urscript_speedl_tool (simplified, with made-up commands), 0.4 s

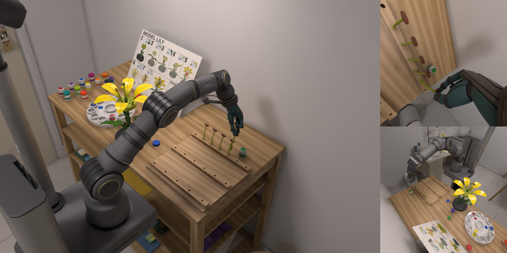R 177 863 998, 5 72 -70, 66 50 56, 0, tips 19 34 104, 19 51 105, 5 28 64. Base. Camera 1022, 0 64 77, 100 0 0

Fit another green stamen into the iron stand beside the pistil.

speedl(in_tool([0.097, -0.092, -0.076, 0.23, 0.82, 0.54]), a=5)
rq_move(255)
set_thumb([0.000, 0.000, 0.000])
set_index([0.000, 0.000, 0.000])
set_middle([0.000, 0.000, 0.000])
set_base([0.000, 0.000, 0.000])
